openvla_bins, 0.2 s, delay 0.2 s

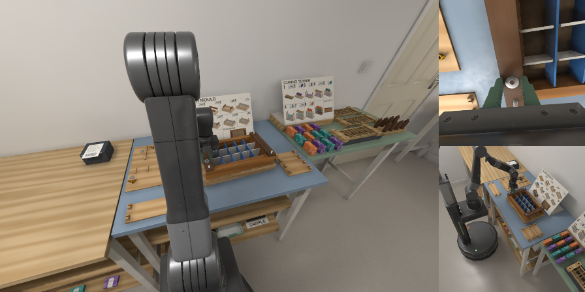R -61 64 763, 0 78 62, 97 -16 21, 30. Base. Camera 1490, 0 -78 -62

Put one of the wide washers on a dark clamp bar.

128 117 119 128 128 128 70 128 128 128
